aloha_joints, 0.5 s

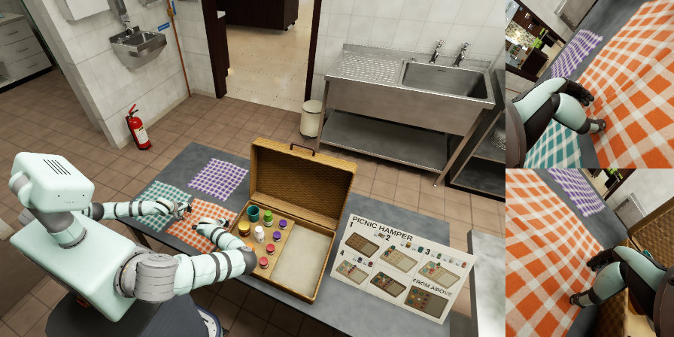R joints 46 35 -79 94 34 -76 108, 450 -104 812, 0 0 -100, 100 0 0, 58, tips 13 4 105, 18 75 106, 4 75 105. L joints 28 29 -54 94 27 -78 86, 451 116 812, 0 -1 -100, -100 0 0, 39, tips 13 -15 104, 18 -66 105, 3 -66 105. Torso joints 349. Base. Camera -100 -620 1944, 62 36 -70, 46 -89 -5
[0.488, 0.506, -0.934, 1.639, 0.479, -1.365, 1.497, 0.48, 0.013, -0.015, 0.104, 0.018, -0.066, 0.105, 0.003, -0.066, 0.105, 0.808, 0.620, -1.376, 1.639, 0.591, -1.318, 1.887, 0.72, 0.013, 0.004, 0.105, 0.018, 0.075, 0.106, 0.004, 0.075, 0.105, 0.349, 0.000, 0.000, 0.000]

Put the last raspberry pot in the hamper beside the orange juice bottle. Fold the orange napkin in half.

[0.487, 0.505, -0.936, 1.634, 0.475, -1.360, 1.497, 0.25, 0.014, -0.029, 0.102, 0.018, -0.056, 0.104, 0.003, -0.059, 0.105, 0.807, 0.618, -1.378, 1.633, 0.591, -1.312, 1.885, 0.59, 0.013, 0.009, 0.105, 0.018, 0.067, 0.105, 0.003, 0.070, 0.105, 0.349, 0.000, 0.000, 0.000]
